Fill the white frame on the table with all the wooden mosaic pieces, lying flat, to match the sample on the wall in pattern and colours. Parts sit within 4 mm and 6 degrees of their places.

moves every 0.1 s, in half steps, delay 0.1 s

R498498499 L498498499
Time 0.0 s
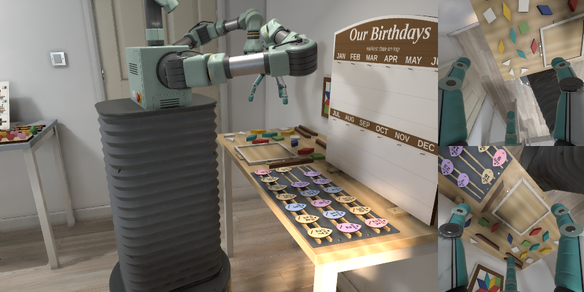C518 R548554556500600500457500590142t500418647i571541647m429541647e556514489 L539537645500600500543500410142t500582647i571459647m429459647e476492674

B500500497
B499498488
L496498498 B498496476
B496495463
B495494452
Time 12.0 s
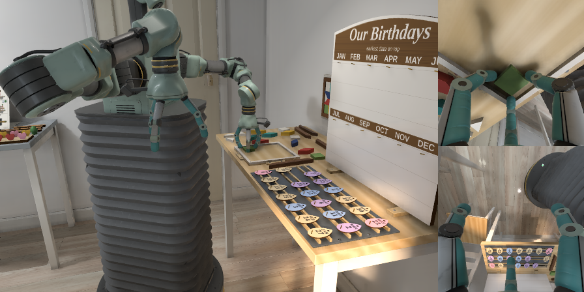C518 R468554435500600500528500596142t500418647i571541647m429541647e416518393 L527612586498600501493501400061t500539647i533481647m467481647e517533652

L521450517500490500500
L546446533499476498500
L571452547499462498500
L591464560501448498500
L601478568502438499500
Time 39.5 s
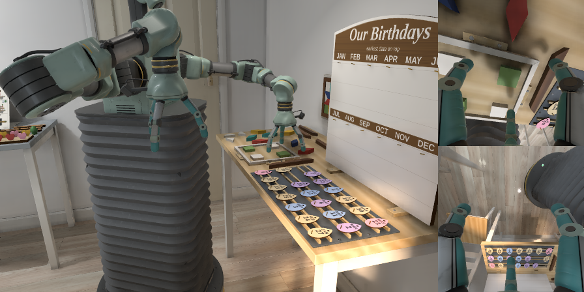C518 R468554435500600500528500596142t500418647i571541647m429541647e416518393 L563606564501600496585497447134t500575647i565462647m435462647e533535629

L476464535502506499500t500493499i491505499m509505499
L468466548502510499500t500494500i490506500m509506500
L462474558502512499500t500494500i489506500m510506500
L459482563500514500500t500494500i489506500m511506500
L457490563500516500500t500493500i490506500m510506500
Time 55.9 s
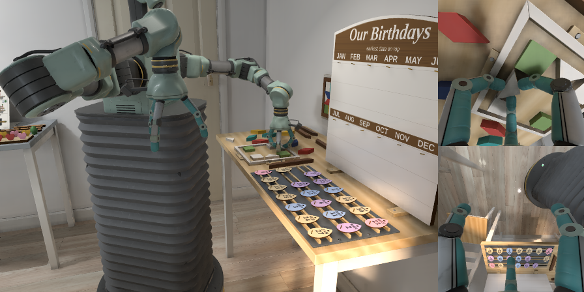C518 R468554435500600500528500596142t500418647i571541647m429541647e416518393 L561614578500600500471500404024t500521632i517491632m482491632e529533637

hold
L499498502498500501500
L499500502497500503500
L501502502497498503500
L501504502497498503500
hold
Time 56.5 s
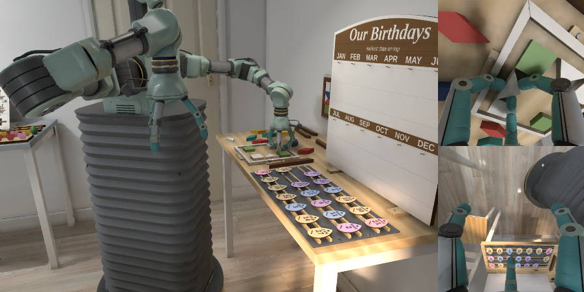C518 R468554435500600500528500596142t500418647i571541647m429541647e416518393 L561615579499600499471499404024t500521632i517491632m482491632e528533638

hold
hold
hold
Li499500500
Lt500501500i501500500m499500500
Lt500503500i502499500m498499500
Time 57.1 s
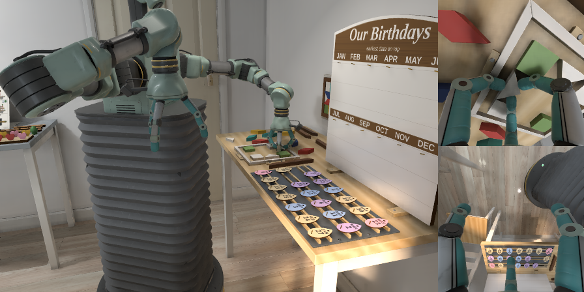C518 R468554435500600500528500596142t500418647i571541647m429541647e416518393 L561615579498600498472498404024t500521632i517491632m482491632e528534638

Lt500504500i503498500m497498500
Lt500505500i504497500m496497500
Lt500506500i507496500m494496500
hold
hold
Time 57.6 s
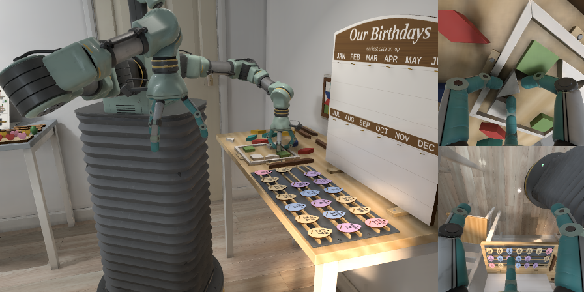C518 R468554435500600500528500596142t500418647i571541647m429541647e416518393 L561615579498600498472498404037t500528632i523487632m477487632e528534638

hold
L498496501m499499500
L499490502
L497480503
L489464511500502500500
L477452521500506500500
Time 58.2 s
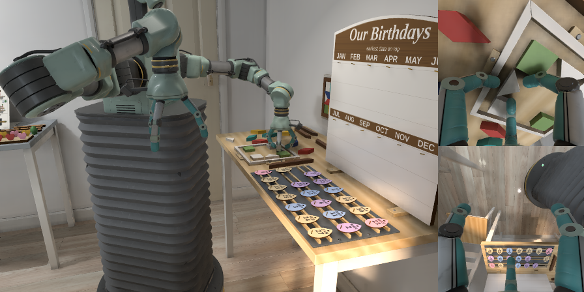C518 R468554435500600500528500596142t500418647i571541647m429541647e416518393 L561614579498600498472498404043t500530632i525486632m474486632e528533638

L457450541500512500500
L438458560500520500500
L422472577500526500500
L411484584499532498500
L408494587501536498500
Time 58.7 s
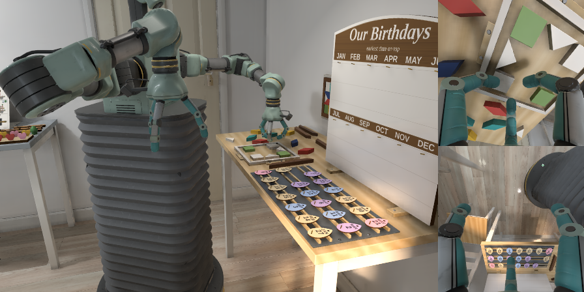C518 R468554435500600500528500596142t500418647i571541647m429541647e416518393 L552605588499600498462498408043t500530632i525486632m474486632e520528649

L408498587502540499500
L408498589502540499500
L408498587502540499500
L408498587502540499500
L408502587502538499500
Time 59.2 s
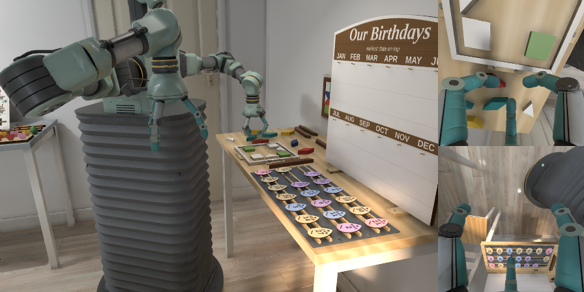C518 R468554435500600500528500596142t500418647i571541647m429541647e416518393 L532605607500600499438499422043t500530632i525486632m474486632e499526667

L411512584502534499500
L418522578500530500500
L432534564500522500500
L449538549500514500500
L470536527502508499500e472502505
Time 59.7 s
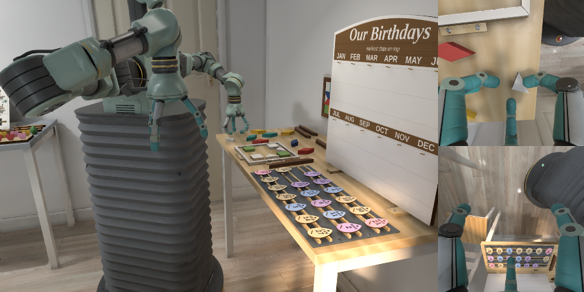C518 R468554435500600500528500596142t500418647i571541647m429541647e417518393 L514608624500600499420500440043t500530632i525486632m474486632e474525677

L485528514e492508500
L495516504
hold
hold
hold
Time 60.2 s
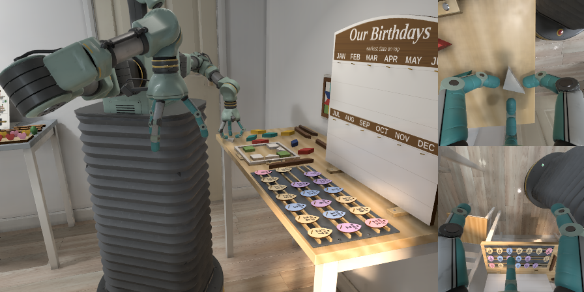C518 R468554435500600500528500596142t500418647i571541647m429541647e417518393 L510614627501600500418501443043t500530632i525486632m474486632e470526678

L498510501499500502500t500495500i497501500m503502500
L498522501t500494500i496502500m504502500
L498522501
Lt500496500i496502500m504502500
Li496502500m504502500
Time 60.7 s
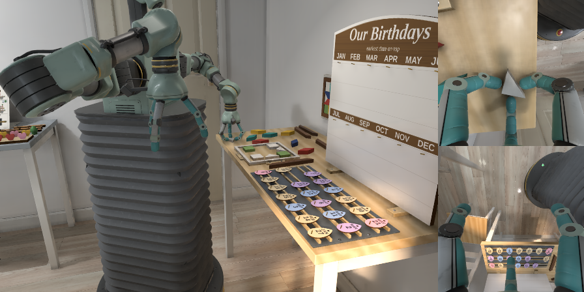C518 R468554435500600500528500596142t500418647i571541647m429541647e417518393 L510617627499600500418499443034t500524632i522488632m478487632e472526678

Lt500498500m504502500
Lt500497500i496502500m504502500
Lt500497500i496502500m504502500
Lt500497500m504502500
Lt500501500i500501500m501500500
Lt500500499i499501499m501501499
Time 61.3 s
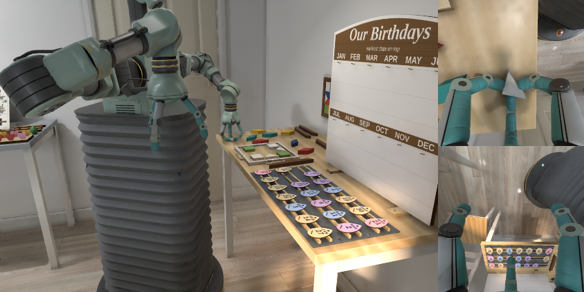C518 R468554435500600500528500596142t500418647i571541647m429541647e417518393 L510618627499600500418499443024t500520633i517490633m483490633e472526678

hold
L498490501
L499480498
L501462489
L506448476500502500500
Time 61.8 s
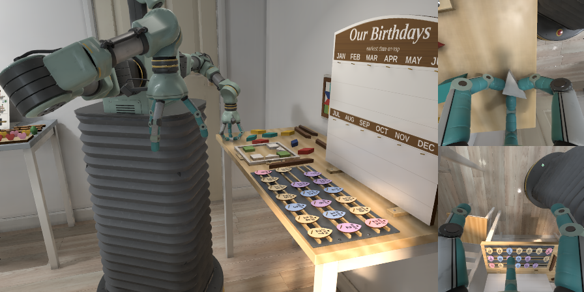C518 R468554435500600500528500596142t500418647i571541647m429541647e417518393 L510616627499600500418499443024t500521632i517490632m483490632e472526678

L515444448500508500500
L524450421500514500500
L532464396500520500500
L535478385500524500500
L537490378500526500500
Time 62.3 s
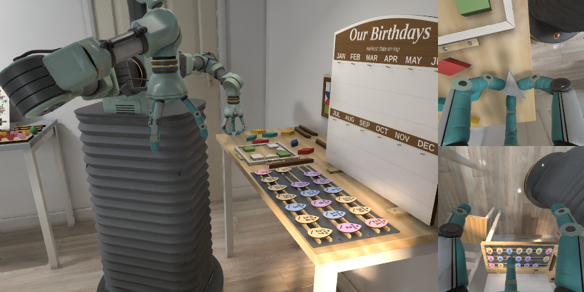C518 R468554435500600500528500596142t500418647i571541647m429541647e417518393 L514607615499600500414499448024t500521632i517490632m483490632e482526675

L537496378500528500500e648500412
L537496376499528498500e641498400
L537498378499526498500e628502391
L534504381499524498500
L532514390500522500500
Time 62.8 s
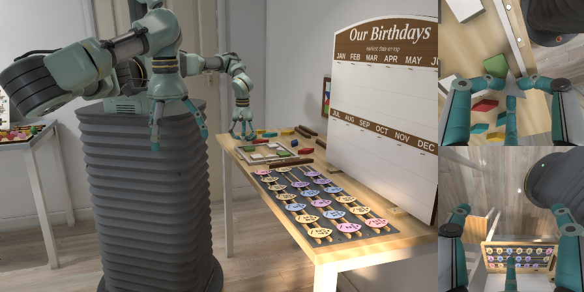C518 R468554435500600500528500596142t500418647i571541647m429541647e417518393 L523605589500600500406500466024t500521632i517490632m483490632e513527656

L526528412500516500500
L519538439498510499500
L508538469
L503530489498502499500
L499518498
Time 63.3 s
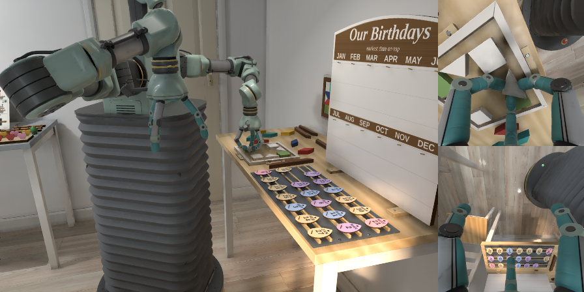C518 R468554435500600500528500596142t500418647i571541647m429541647e416518393 L528612571500600500403500477024t500521632i517490632m483490632e528532638

hold
hold
hold
hold
L499500502
L499500502498500499500
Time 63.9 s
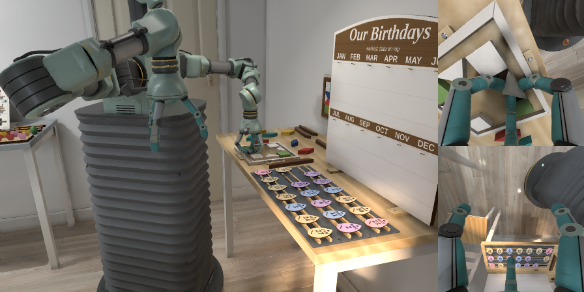C518 R468554435500600500528500596142t500418647i571541647m429541647e416518393 L529614571500600500403500477024t500521632i517490632m483490632e528533638

L499502504
L499502502
L499502502
hold
hold
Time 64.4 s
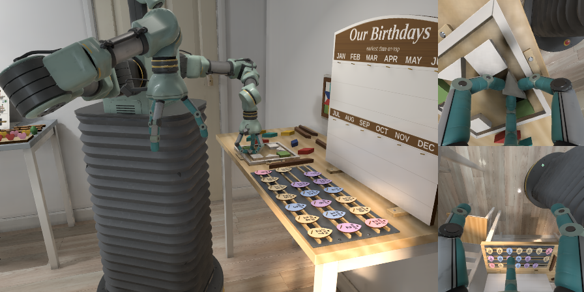C518 R468554435500600500528500596142t500418647i571541647m429541647e416518393 L529615571501600499403500477024t500521632i517490632m483490632e528534639

hold
Li499500500m500501500
Li499500500m501500500
Lt500502500i501499500m499499500
Lt500503500i503499500m497498500
Lt500505500i504498500m496498500
Lt500508500i508496500m492496500
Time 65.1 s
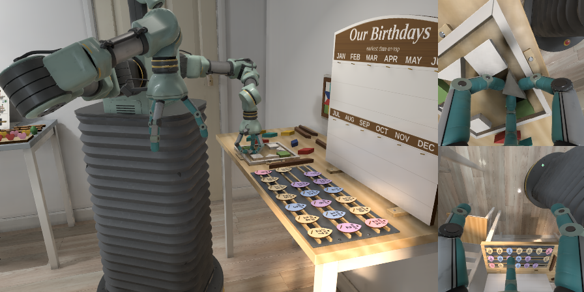C518 R468554435500600500528500596142t500418647i571541647m429541647e417518393 L529615571501600499403500477027t500523632i518490632m482490632e528534639

Lt500508501i508495500m492495500
hold
Lt500502500
Lt500501501
L498494501t500501500
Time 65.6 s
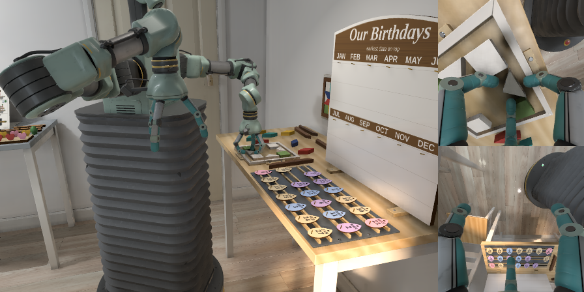C518 R468554435500600500528500596142t500418647i571541647m429541647e416518393 L529615571501600499403500477046t500531633i527485632m473485632e528534639

L498484501
L500470508
L504456524500496500500
L510450551500486500500
L516454583500474500500
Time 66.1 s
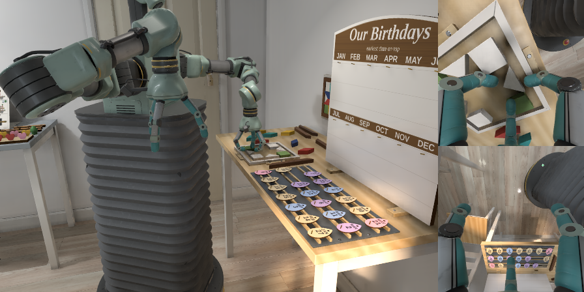C518 R468554435500600500528500596142t500418647i571541647m429541647e416518393 L529611572501600499403500477047t500532633i527484632m473484633e527531640

L521466606500466500500
L522482618501460502500
L524492620501456502500
L523498616501454502500
L524498610500452500500
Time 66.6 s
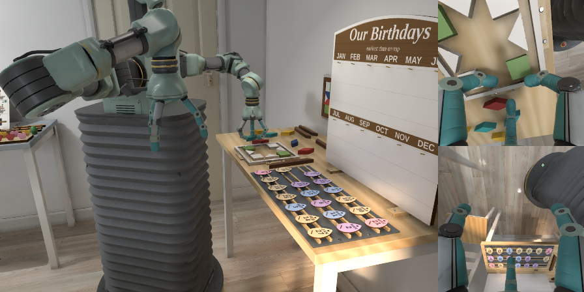C518 R468554435500600500528500596142t500418647i571541647m429541647e416518393 L533605593500600499411500454047t500532633i527484632m473484633e511527658

L521498606502452499500
L520498604502452499500
L520498602502454499500
L522498602500454500500
L522496604500454500500
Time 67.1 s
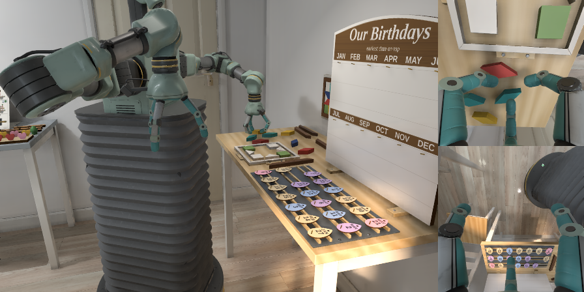C518 R468554435500600500528500596142t500418647i571541647m429541647e417518393 L538605617500600499433500426047t500532633i527484632m473484633e495526669

L523498608502454499500
L522498612502454499500
L523502614502454499500
L524506618500456500500
L522518610502462499500
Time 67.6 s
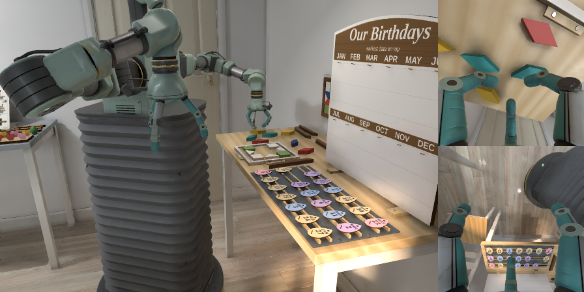C518 R468554435500600500528500596142t500418647i571541647m429541647e417518393 L543605640500600499462499408047t500532633i527484632m473484633e484526674

L518530590502472499500
L511536563502482499500
L506532536
L500522516500496500500
hold
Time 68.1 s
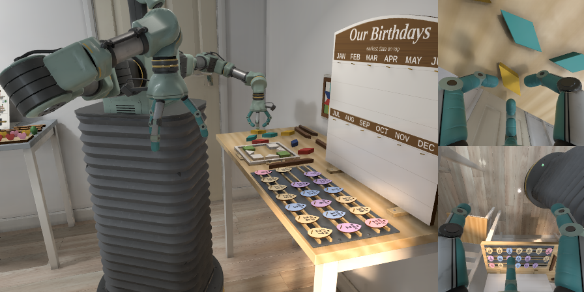C518 R468554435500600500528500596142t500418647i571541647m429541647e417518393 L547611658500600500481500402047t500532633i527484632m473484633e483526674

hold
hold
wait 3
L499498496
hold
hold
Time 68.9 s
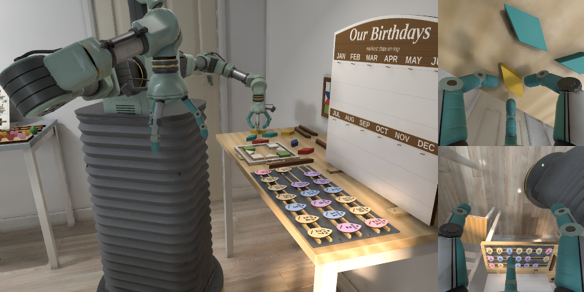C518 R468554435500600500528500596142t500418647i571541647m429541647e417518393 L547613659500600500482500402047t500532633i527484632m473484633e484526674

hold
L498504499t500496500i497502500m503502500
L496510499502502499500t500495500i496502500m504503500
L496510499i496502500
Lt500495500i496502500m504502500
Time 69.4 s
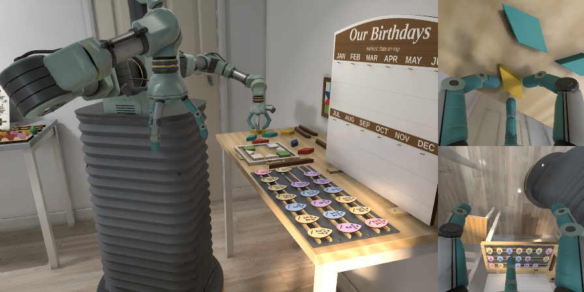C518 R468554435500600500528500596142t500418647i571541647m429541647e417518393 L547614658500600500481500402041t500528633i525486632m475486633e484527674

Lt500494500i496502500m504502500
Li496502500m504502500
Lt500501500i500501500m504502500
Lt500500498i498502498m502502498
Lt500498498i495504497m504503497
